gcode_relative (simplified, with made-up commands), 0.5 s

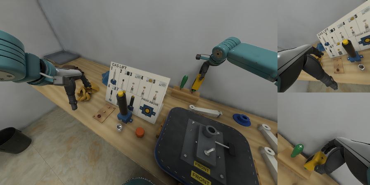R 670 -398 1006, 0 -1 -100, 88 -48 0, 55, tips 15 12 125, 23 82 126, 6 82 125. L 416 225 1081, 0 0 -100, -100 0 0, 96, tips 15 12 123, 21 -106 124, 4 -106 125. Base. Camera 162 1 1337, 72 1 -69, 1 -100 0

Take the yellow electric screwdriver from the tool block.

T1 G91 G1 X-0.5 Y-0.2 Z-42.9 A0.0 B0.0 C0.6 S46.5
T1 M100 (thumb) -0.1 5.4 0.0
T1 M100 (index) 0.0 -4.3 0.0
T1 M100 (middle) 0.0 -4.6 0.0
